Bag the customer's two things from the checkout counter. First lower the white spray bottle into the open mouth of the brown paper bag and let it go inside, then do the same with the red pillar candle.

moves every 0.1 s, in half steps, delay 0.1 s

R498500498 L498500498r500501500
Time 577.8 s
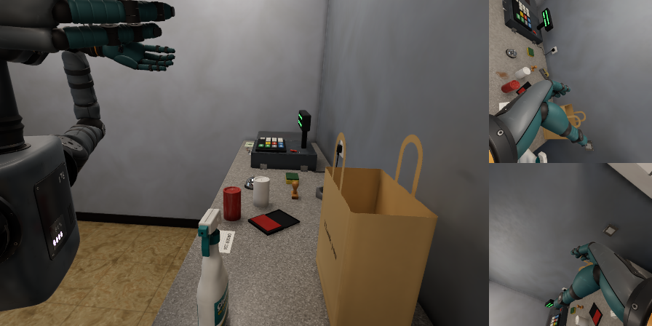C517 R469479322531484594595504469096t515488623i521606624m504606625r487607622l472604602e437531238 L441479441587493451451467419096t515512623i521394624m504394625r487393622l472396602e381539457

L502502496502502500500t500494501i500506501m500506500r500506500l500504502
L505506490506504500500t500489501i500511501m500512500r500512500l500509504
L513514483510506501500t500488501i500512501m500512500r500512500
L521522477516510501500t500487500i500512500m500512500r500512500
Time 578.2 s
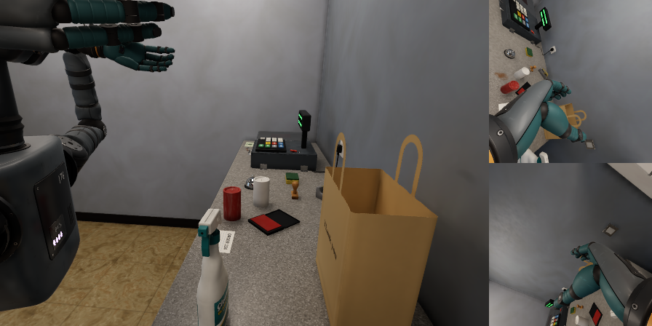C517 R469479322531484594595504469096t515488623i521606624m504606625r487607622l472604602e437531238 L442480439586495449450469419086t515504624i521404626m504403625r487402622l472402605e382540457

L528532468522516501500t500488500i500511500m500512500r500512500l501505503
L534538462526518501500t500494500i500503500m500502500r500506500l501507503
L538542458528520502500t501479499i500510500m500506500r500504500l500509503
L540544456530520502500t500499500i500500499m500501500r500502500l500506501
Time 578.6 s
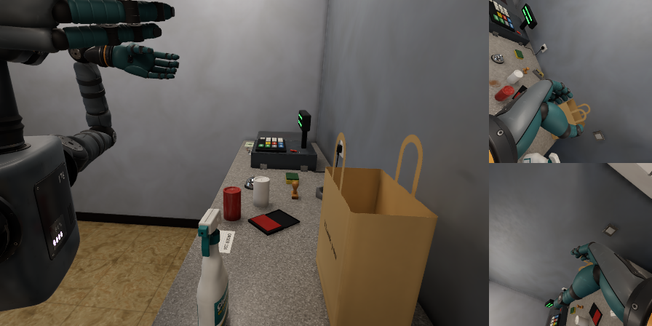C517 R469479322531485594595504469096t515488623i521606624m504606625r487607622l472604602e437531238 L449488432579505439441483421063t515491624i521414626m504412625r488414622l473410609e388545459

L540544454530520502500t501486498i500508499m500507499
L538544454530520500500t499508500i500498500m500501500
L536546454530522500500
L535546452530522500500
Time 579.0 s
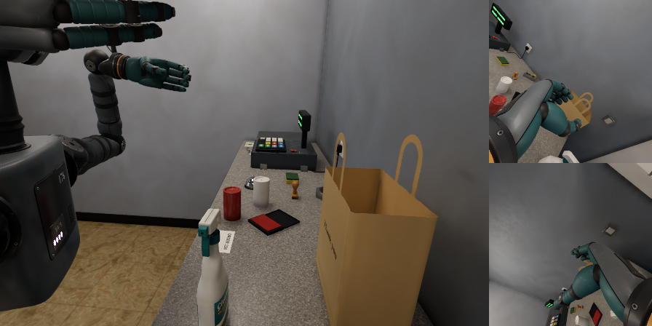C517 R469479322531484594595504469096t515488623i521606624m504606625r487607622l472604602e437531238 L459500421567523430427502431054t515487624i521418625m504417625r488416622l472414609e396552459

L535548452530520500500t500503500
L535548452530520500500
L535548452530520500500
L533550452528522500500
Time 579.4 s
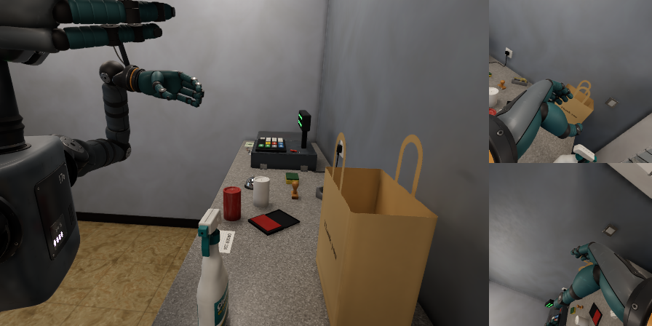C517 R469479322531484594595504469096t515488623i521606624m504606625r487607622l472604602e437531237 L466510411557538427419514444058t515490624i521417625m504416625r488416622l472414609e399555459

L531552452528522500500
L529552452530520498500
L529552452530520498500
L529552452528520498500
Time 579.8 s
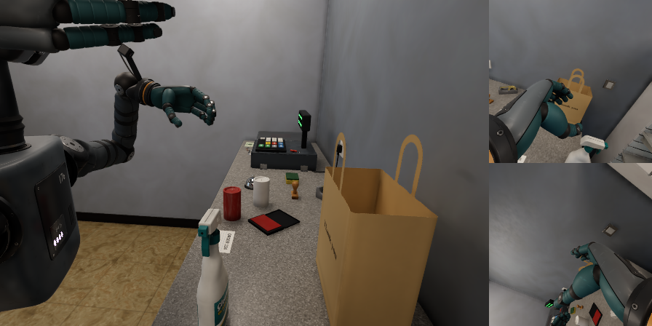C517 R469479322531484594595504469096t515488623i521606624m504606625r487607622l472604602e437531237 L473523401545554429411525462058t515489624i521417625m504416625r488416622l472414609e402556458

L527552452528520498500
L527552450528520498500
L525552451530520498500
L525552449530520498500
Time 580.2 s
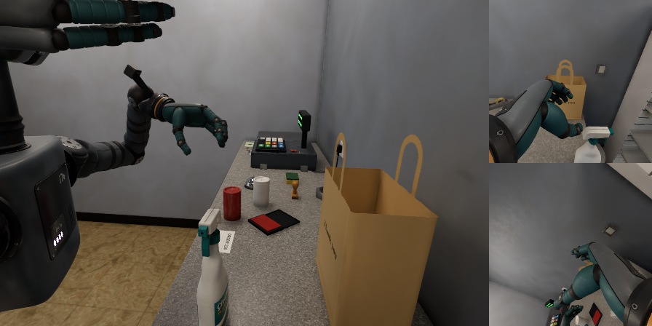C517 R469479322531484594595504469096t515488623i521606624m504606625r487607622l472604602e437531237 L480537389534571438407533486058t515489624i521417625m504416625r488416622l472414609e414558456

L523552449530520498500
L519552449530518498500
L515548453528516498500
L510540457522514499500
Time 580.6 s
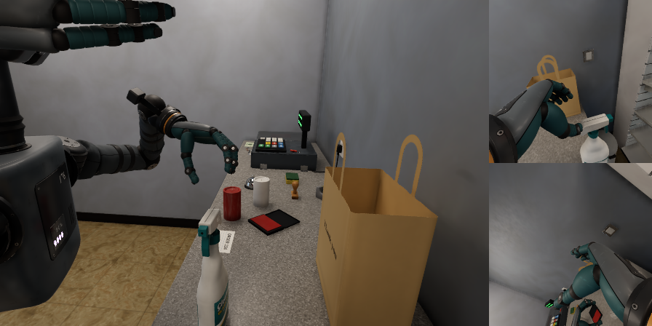C517 R469479322531484594595504469096t515488623i521606624m504606625r487607622l472604602e437531237 L484547379527582449406534505058t515489624i521417625m504416625r488416622l472414609e424559453

L506530468516510499500
L501520480512506497500
L499512490508504498500
hold
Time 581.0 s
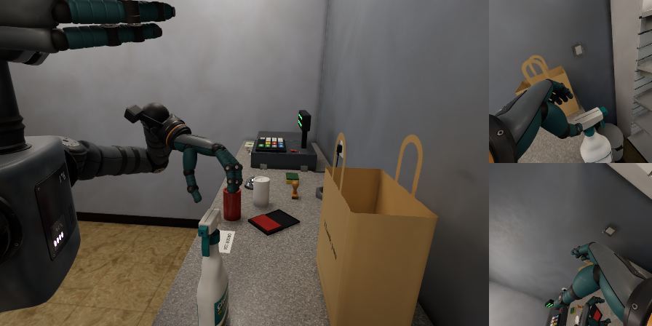C517 R469479322531484594595504469096t515488623i521606624m504606625r487607622l472604602e437531237 L486554373525587458407534516058t515489624i521417625m504416625r488416622l472414609e432560449

hold
hold
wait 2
L494498502
hold
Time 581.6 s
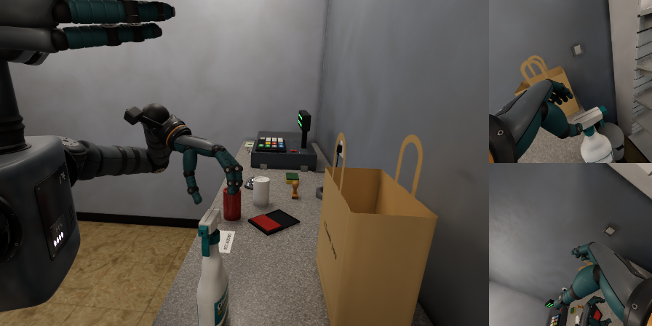C517 R469479322531484594595504469096t515488623i521606624m504606625r487607622l472604602e437531237 L486554373525587458407534516058t515490624i521417625m504416625r488416622l472414609e432560449

hold
L498500500
hold
L498502500t500497500i500503500m500503500r500503500l500503500
L496512498498500502500t500495500m500501500
L494524494496500504500t501485499i500507500m500504500
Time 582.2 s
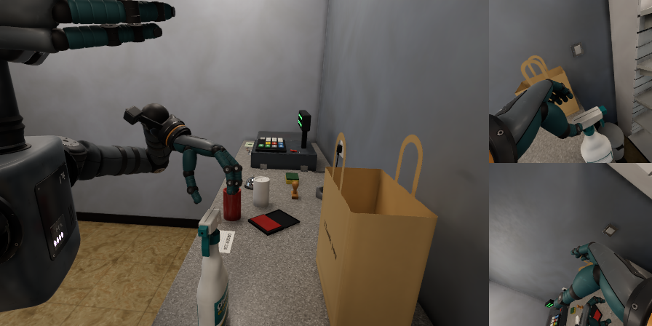C517 R469479322531484594595504469096t515488623i521606624m504606625r487607622l472604602e437531237 L486554373525587458407534516057t515489624i521417625m504417625r488417622l472415609e432560449

L494538492496500504500t500496500i500502500m500502500
L493548488496500504500t500503500i500499500
L493548486
L493544488
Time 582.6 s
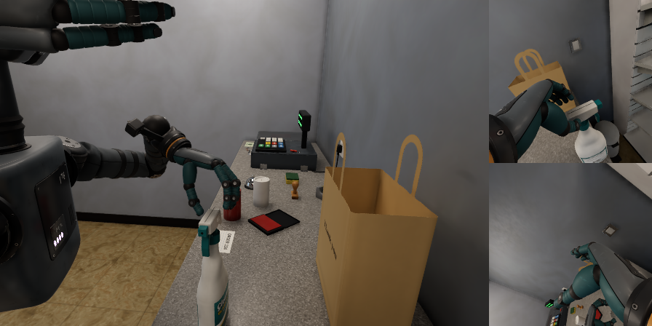C517 R469479322531484594595504469096t515488623i521606624m504606625r487607622l472604602e437531237 L485562371522587455406532515047t515482624i521421625m504420625r488419622l472417609e429565448

L493536490t500502500
L496528492t500497500i500504500m500504500r500503500l500504500
L498520494t500495500i500505500m500505500r500505500l500505500
L498512498i500505500m500505500r500505500l500505500
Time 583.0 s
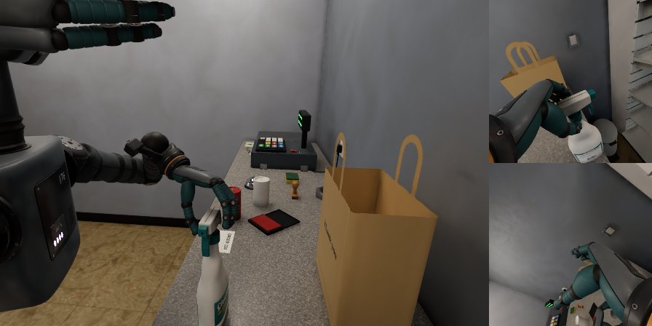C517 R469479322531484594595504469096t515488623i521606624m504606625r487607622l472604602e437531237 L484570369522587455406531515050t515486624i521420626m504421625r488420622l472418609e427570447

L498506500t500496500i500505500m500505500r500505500l500505500
Lt500496500i500505500m500505500r500505500l500505500
Li500506500m500505500r500505500l500505500
Lt500496500i500506500m500505500r500505500l500505500
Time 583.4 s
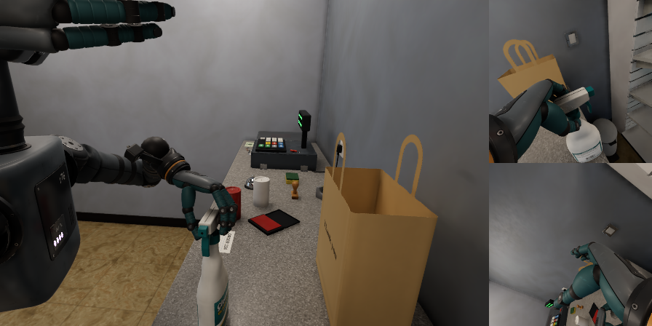C517 R469479322531484594595504469096t515488623i521606624m504606625r487607622l472604602e437531237 L485572368522587455406531515038t515480624i521427626m504428625r488426622l472425609e426572447

Lt500496500i500506500m500505500r500505500l500505500
Lt500496500i500506500m500505500r500505500l500505500
Lt500501500i500506500m500501500r500505500l500505500
Lt500494499i500503499m500502499r500507500l500506500
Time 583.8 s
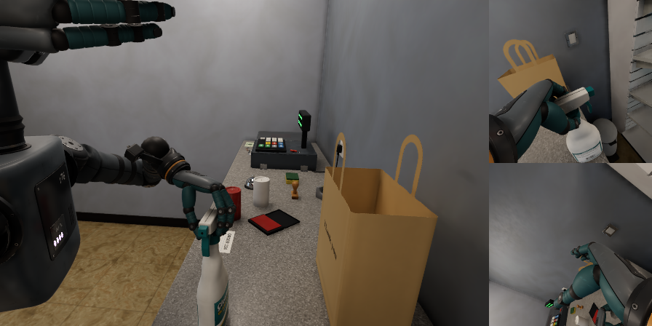C517 R469479322531484594595504469096t515488623i521606624m504606625r487607622l472604602e437531237 L485572368522587455406531515029t515477625i521434626m504432626r488433622l472431609e426572447

Lt501483496i500507497m500505498
Lt502472491i499512495m500507497
Lt502472491i499514496m500508497
L496498500500500500500i499515496m500510497r500501500l500502500
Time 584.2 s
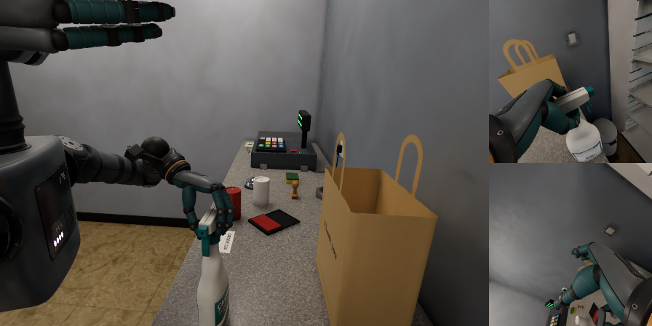C517 R469479322531484594595504469096t515488623i521606624m504606625r487607622l472604602e437531237 L485572368521587455406531515025t516474624i521436625m504433625r488439622l472437609e426572447

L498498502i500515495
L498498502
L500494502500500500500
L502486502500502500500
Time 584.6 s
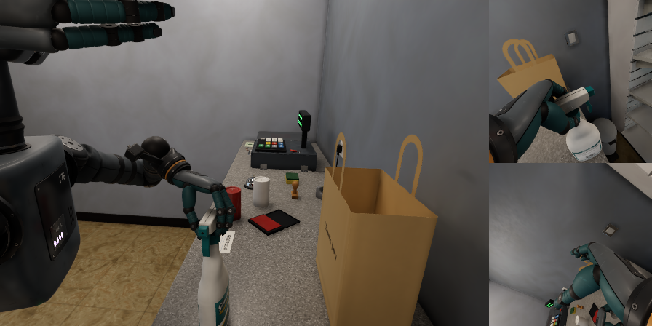C517 R469479322531484594595504469096t515488623i521606624m504606625r487607622l472604602e437531237 L485572368521587455406530515024t516474624i521436625m503433626r488440622l472438609e427571447

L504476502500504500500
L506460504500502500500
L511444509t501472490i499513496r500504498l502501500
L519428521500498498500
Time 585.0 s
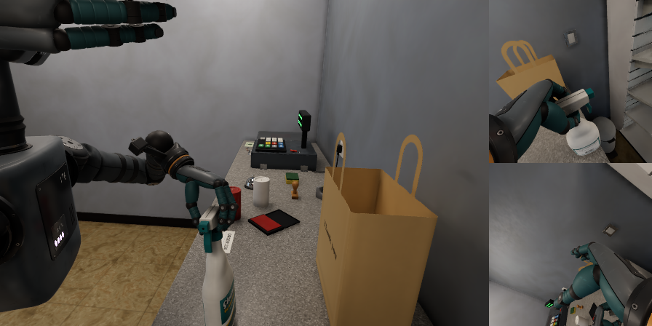C517 R469479322531484594595504469096t515488623i521606624m504606625r487607622l472604602e437531237 L486567369518588456406528517022t516473624i521437625m504435625r488439622l471438609e431567447

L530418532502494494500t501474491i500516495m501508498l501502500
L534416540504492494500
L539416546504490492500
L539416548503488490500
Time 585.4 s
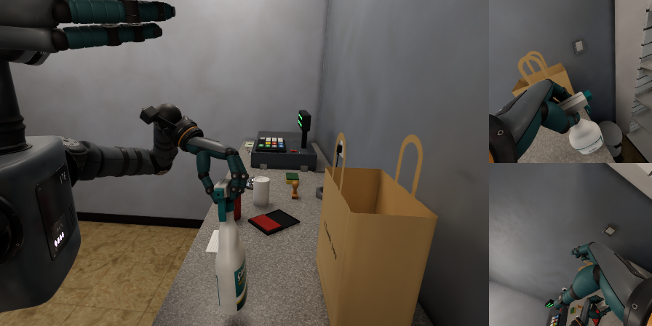C517 R469479322531484594595504469096t515488623i521606624m504606625r487607622l472604602e437531237 L494551376523588459406531513017t517471624i521438626m504439625r487440621l473440609e437557447

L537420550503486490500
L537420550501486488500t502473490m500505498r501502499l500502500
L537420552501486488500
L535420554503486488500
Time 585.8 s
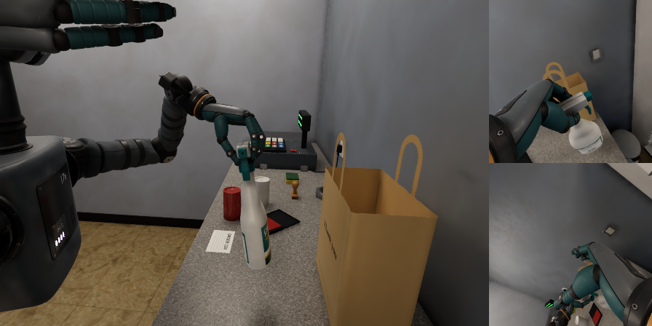C517 R469479322531484594595504469096t515488623i521606624m504606625r487607622l472604602e437531237 L504534387532587463407537505017t517471624i522438626m504439625r488440621l473440610e440548446

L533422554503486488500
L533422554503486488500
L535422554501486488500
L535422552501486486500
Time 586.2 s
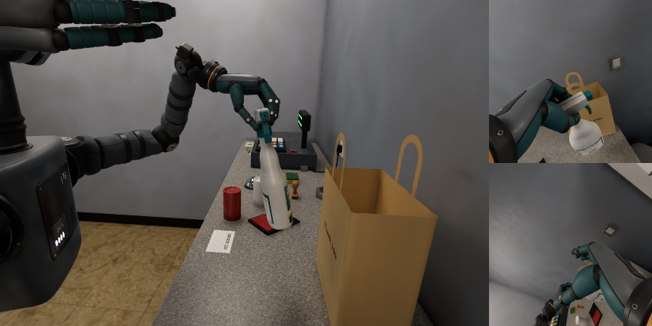C517 R469479322531484594595504469096t515488623i521606624m504606625r487607622l472604602e437531237 L512520397541585468409542497018t518471624i522438626m504439625r488440621l473441610e442541444

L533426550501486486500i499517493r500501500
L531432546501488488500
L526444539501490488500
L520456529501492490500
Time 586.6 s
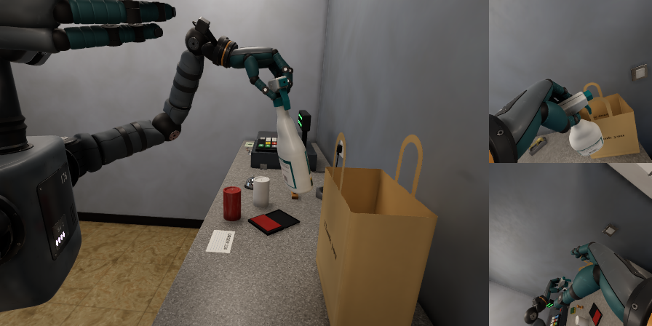C517 R469479322531484594595504469096t515488623i521606624m504606625r487607622l472604602e437531237 L521505409550582473413548489017t518471624i522438626m504439625r488440621l473441610e444533441

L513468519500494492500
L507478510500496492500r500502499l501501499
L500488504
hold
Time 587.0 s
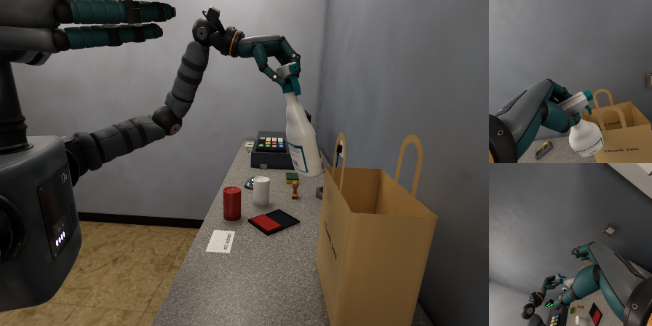C517 R469479322531484594595504469096t515488623i521606624m504606625r487607622l472604602e437531237 L525499414554580475416552485018t518471624i522438626m504439625r488440621l473441609e445529439

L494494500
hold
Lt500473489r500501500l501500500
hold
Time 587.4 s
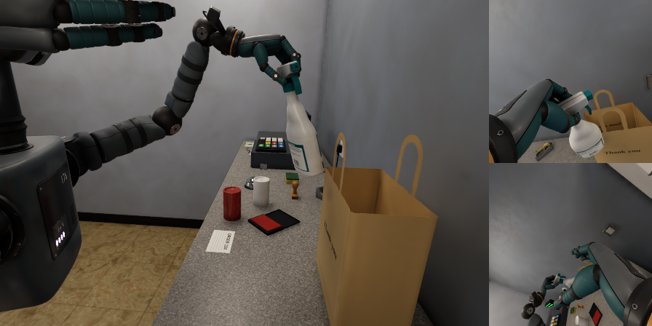C517 R469479322531484594595504469096t515488623i521606624m504606625r487607622l472604602e437531237 L526499414555580475416553485018t518471624i522438626m504439625r488441621l473441609e445529439

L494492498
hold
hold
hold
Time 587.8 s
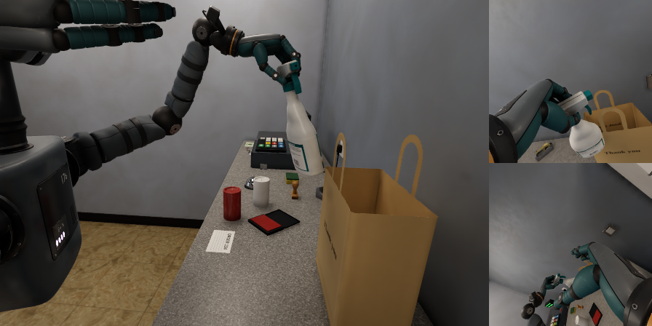C517 R469479322531484594595504469096t515488623i521606624m504606625r487607622l472604602e437531237 L525499414555580475416553485018t518471624i522438626m504439625r488440622l474440609e445529439

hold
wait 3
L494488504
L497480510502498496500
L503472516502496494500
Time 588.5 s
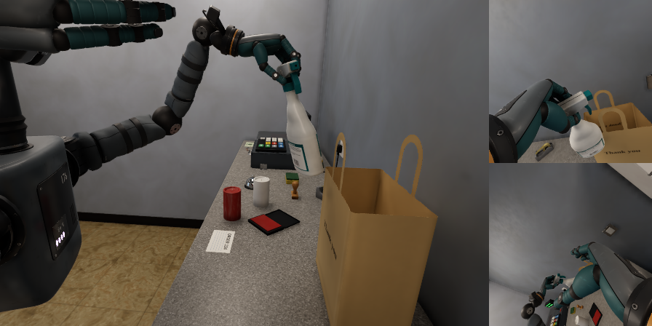C517 R469479322531484594595504469096t515488623i521606624m504606625r487607622l472604602e437531237 L526498414555580475416553484018t518471624i522438626m504439625r488440622l474440609e445528439

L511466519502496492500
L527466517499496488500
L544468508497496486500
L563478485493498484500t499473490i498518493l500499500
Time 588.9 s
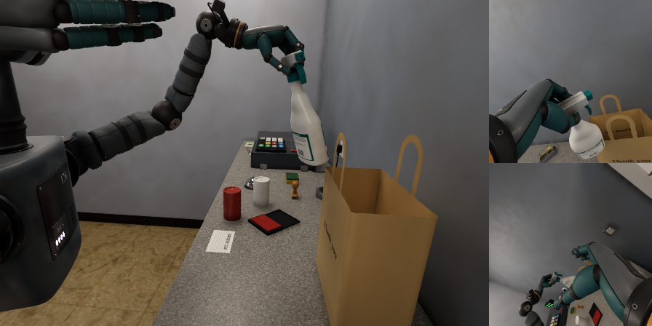C517 R469479322531484594595504469096t515488623i521606624m504606625r487607622l472604602e437531237 L530493418558578477419556482018t518471624i522437626m504439625r488440622l474440609e446525436

L574488462489502485500
L573510446485506491500t499473490l499500500
L563530444486508497500
L554554459488508503500
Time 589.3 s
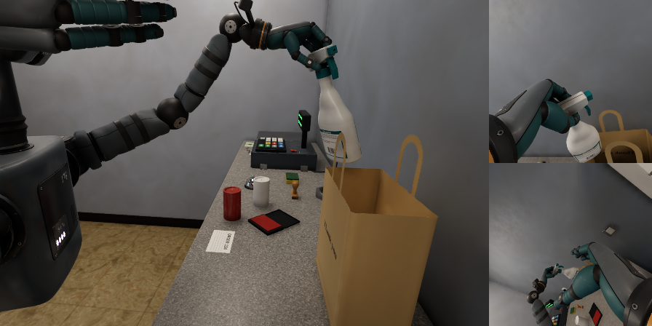C517 R469479322531484594595505469096t515488623i521606624m504606625r487607622l472604602e436531237 L548493410562572468422558478017t517470624i520437626m504439625r488440622l473440609e455523424

L545572478490506509500
L538586494495504512500
L530590500495502512500
L526590503495502512500
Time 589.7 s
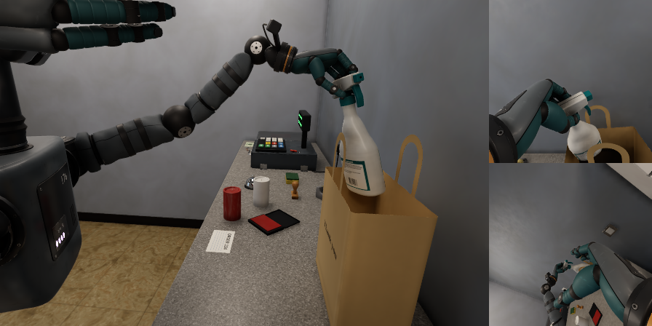C517 R469479322531484594595504469096t515488623i521606624m504606625r487607622l472604602e436531237 L559511404553575462415549479017t517470624i520437626m504439625r488440622l473440609e459529419

L524588505497502510500
L522590505500500508500
L520592505502500508500
L514592501506502506500
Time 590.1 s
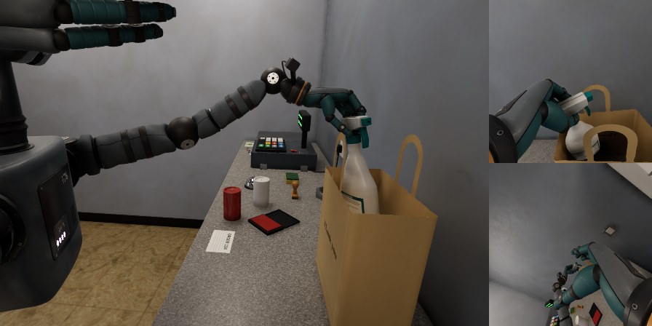C517 R469479322531484594595504469096t515488623i521606624m504606625r487607622l472604602e436531237 L565533405546580460411540479017t516470624i520438626m504439625r488440622l473440609e462535416

L510590497510504505500
L506584494514506503500
L502576492514510499500
L500564492514508499500
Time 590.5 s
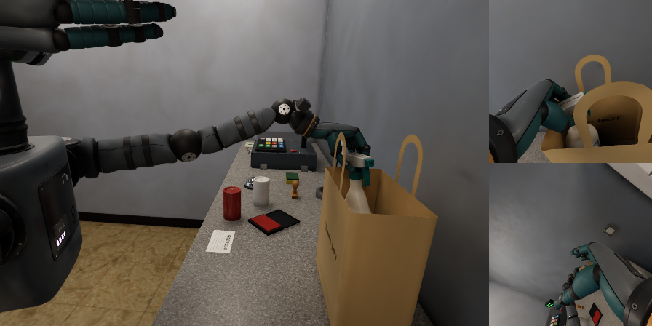C517 R469479322531484594595504469096t515488623i521606624m504606625r487607622l472604602e436531237 L569552405541584465409537484017t516470624i520438626m504439625r488440622l473439609e463541414

L502550492512502501500
L502530492510498501500
L500514494508494502500t502472490i500518494m500508497r500504499l500501500
L496504494504494502500e510458459
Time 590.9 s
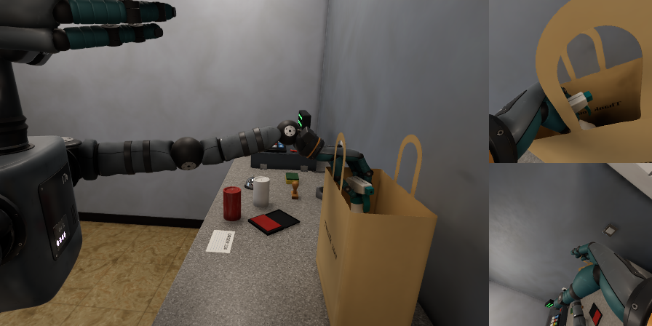C517 R469479322531484594595504469096t515488623i521606624m504606625r487607622l472604602e436531237 L571565403538588471407537490017t516470624i520438626m504439625r488440622l473439609e464544410

L494502496504494502500
L490496499504494500500t501471489i500519493m501509497r501504498l500502500
Re508498500 L488494499e502498498
L488494501502498500500e500494504
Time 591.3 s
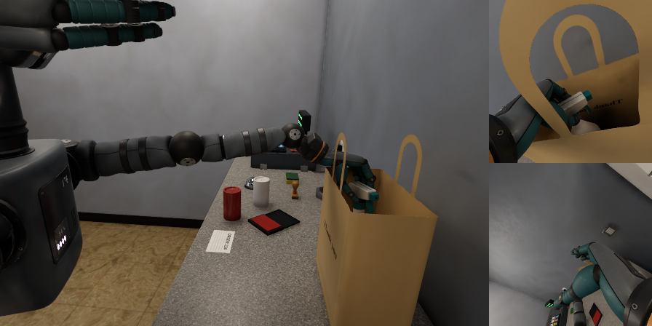C517 R469479322531484594595504469096t515488623i521606624m504606625r487607622l472604602e435531238 L572567402537590475407535487017t518470624i520438626m504440625r487441622l472440609e465540404

Le500496506
Ll500502499
hold
hold
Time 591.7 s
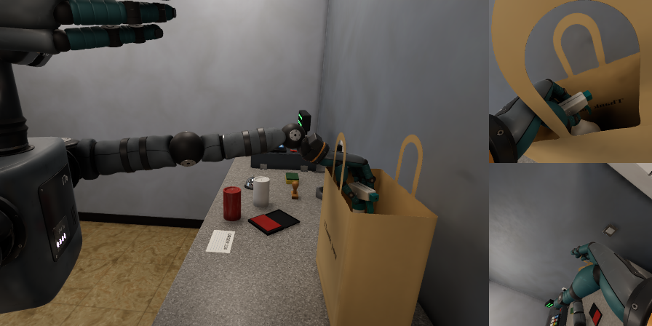C517 R469479322531484594595504469096t515488623i521606624m504606625r487607622l472604602e437531238 L572568402536590476407534487017t518471624i520438626m504440626r488442621l472442609e465540405

hold
hold
hold
hold
hold
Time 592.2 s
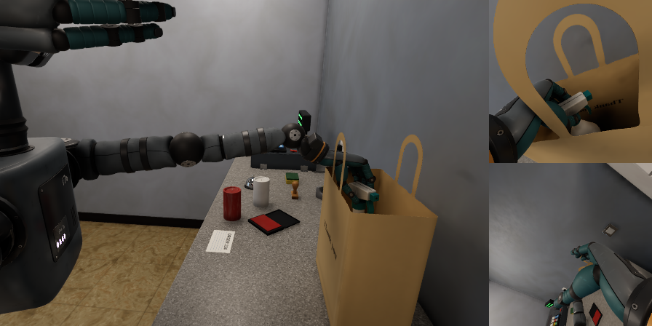C517 R469479322531484594595504469096t515488623i521606624m504606625r487607622l472604602e437531238 L572567402537590476407534487017t518471624i520438626m504440626r488442621l472443609e465540405

hold
L488498499500500500500t500484495i500510497m500504498r500501500l501500500
Lt501500500i500501500m500501500r500499500l499500500
L490496501t500501500i500499500m500499500l500499500
Lt500501500i500498500m500498500r500498500l500498500
Lt501499500i500497500m500497500r500497500l500497500
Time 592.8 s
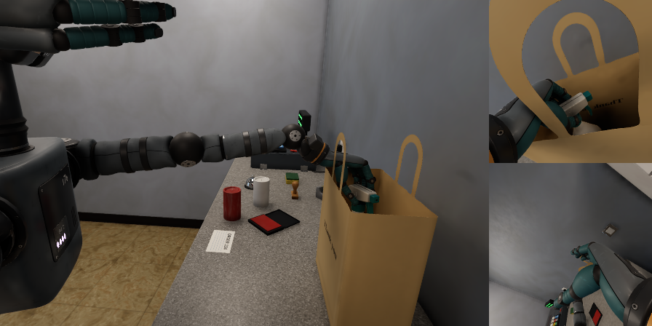C517 R469479322531484594595504469096t515488623i521606624m504606625r487607622l472604602e437531238 L572567402537590476407535487022t518476625i520437626m504440626r488441621l472442609e466539404

Lt500499499i500497500m500497500r500497500l500497500
Lt499504499i500492500m500491500r500490500l500490500
L490504503t498510498i501488499m500486499r500489500l500483500
Lt497514499i501486499m500484500r500485501l500485501
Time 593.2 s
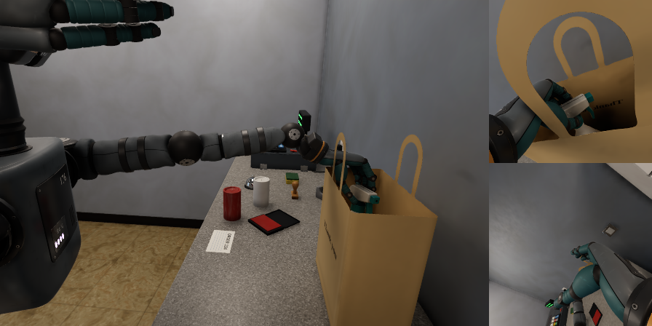C517 R469479322531484594595504469096t515488623i521606624m504606625r487607622l472604602e437531238 L572567402537590476407535487032t518478624i520431626m504433626r488434621l472434609e466539404

Lt498508500m500489500r500487500l501489500
Lt499503501l501493500
Ll500495500
Lt500498500
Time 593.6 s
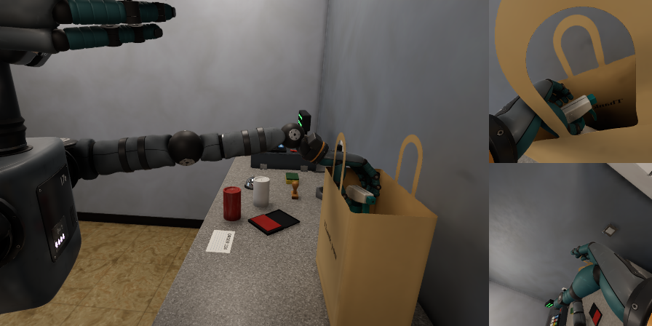C517 R469479322531484594595504469096t515488623i521606624m504606625r487607622l472604602e437531238 L572567402537590476407534487054t515489624i521419625m504419626r488420621l473420609e466539404

hold
hold
Lt499499500
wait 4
L492498504
hold
Lt499499500
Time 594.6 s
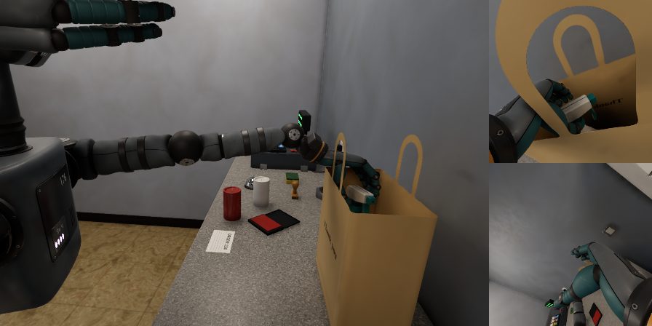C517 R469479322531484594595504469096t515488623i521606624m504606625r487607622l472604602e437531238 L572567402536590476407534487053t515487624i521419625m504419626r488418621l472417610e466539404

hold
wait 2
L492494500498500498500e499506512
L492488502498502496500e497514520
L490480505498504494500e491518527
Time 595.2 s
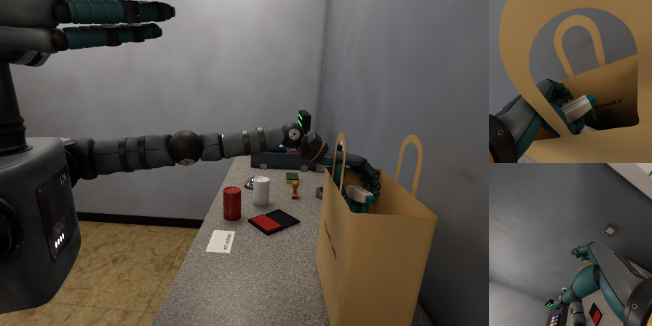C517 R469479322531484594595504469096t515488623i521606624m504606625r487607622l472604602e437531238 L572566402537590475407535487053t514487624i521419625m504419626r488418621l472417610e465540406

Re496502498 L486470507496504492500t501500500e492516536
L481446517495504488500
L474428529495504486500
L462416542497502488500
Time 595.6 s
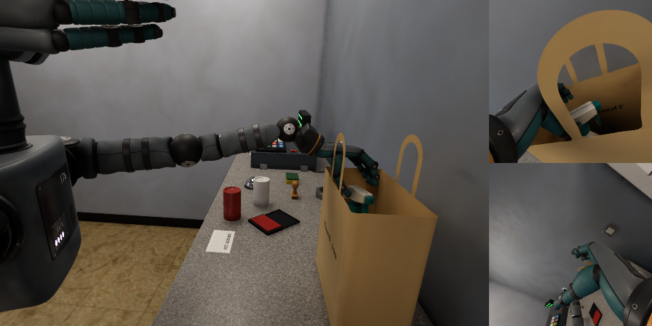C517 R469479322531484594595504469096t515488623i521606624m504606625r487607622l472604602e436531237 L570560404541587473409540488053t515487624i521419625m504419626r488418621l472417610e463543414

L453422555502502494500
L444446567506502500500
L436474574510500505500t500503500i500497500m500497500r500497500l500497500
L432506574513498511500t500509500i500492500m500492500r500492500l500493499
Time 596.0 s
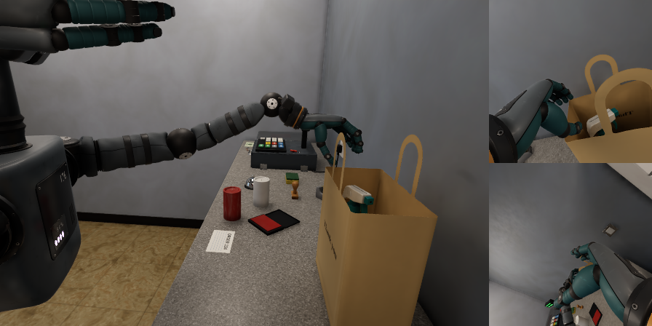C517 R469479322531484594595504469096t515488623i521606624m504606625r487607622l472604602e437531237 L562544416546585473411545490053t515487624i521419625m504419626r488418621l472417610e457542426

L432528574513498513500t500514500i500487500m500487500r500487500l500489497
L434544570513500515500t500514500i500487500m500486500r500487500l500489496
L434550568513500515500l500492497
L433552564513498513500e448522545
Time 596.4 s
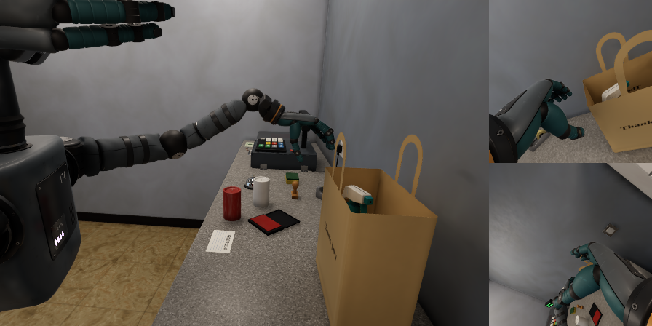C517 R469479322531484594595504469096t515488623i521606624m504606625r487607622l472604602e437531237 L546550434536592483407536493083t515502625i521404626m504404626r488404621l472404606e446547441

L435552562513498513500i500499500e448516541
L433554562511498515500
L433552562511498513500
L433550562513498513500
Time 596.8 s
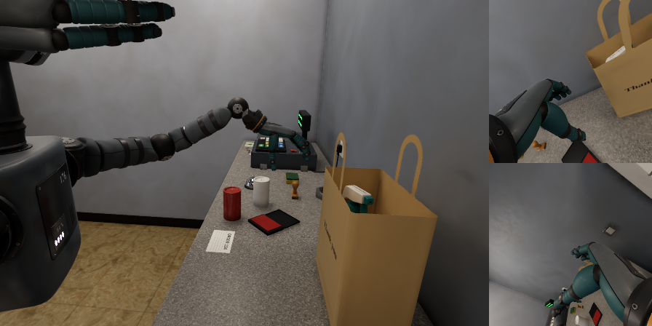C517 R469479322531484594595504469096t515488623i521606624m504606625r487607622l472604602e436531237 L531562449527596493404527495087t515504624i521402625m504402626r488402621l472401605e433552450

L429548562513498515500
L427546560513498515500
L429544560513498513500
L429544560513498513500
